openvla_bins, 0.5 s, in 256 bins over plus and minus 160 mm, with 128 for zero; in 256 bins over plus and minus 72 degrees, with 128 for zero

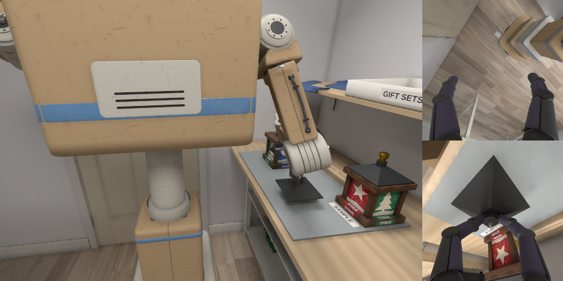R 341 143 819, 30 92 25, 60 -38 70, 20, tips 0 -22 145, 0 15 146. L -492 -139 752, 2 93 35, 78 21 -59, 126, tips 0 75 146, 0 -74 147. Base. Camera 543, -1 -93 -36

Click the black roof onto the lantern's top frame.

165 40 197 148 102 109 11 128 128 128 128 128 128 128 128 128 128 128 128 255 128 128 128 128 128 128 128 128 128
